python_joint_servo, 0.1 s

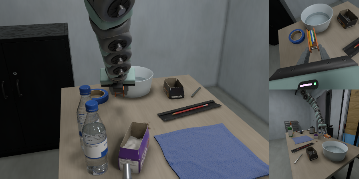R joints 25 -14 -26 20 13 0 107, 416 150 879, 67 -14 -73, -21 -98 0, 36. Torso joints 584. Base. Camera -416 296 1284, 88 -22 -43, -24 -97 -1
arm.servo_j([0.432, -0.240, -0.448, 0.350, 0.219, -0.006, 1.874])
arm.gripper.move(0.036)
torso.move(0.584)
base.move(0.000, 0.000, 0.000)

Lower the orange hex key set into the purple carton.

arm.servo_j([0.427, -0.239, -0.445, 0.351, 0.223, -0.005, 1.879])
arm.gripper.move(0.000)
base.move(0.000, -0.022, 0.000)
